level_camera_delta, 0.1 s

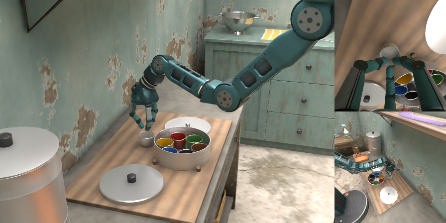R -83 664 1313, 1 100 -1, 98 -1 -21, 13, tips 0 -15 153, 13 7 153, -13 7 152. Base. Camera 758, 0 42 91, 100 1 0

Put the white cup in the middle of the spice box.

R501501500500500501499t500500500i499500500m500500500 B500500500
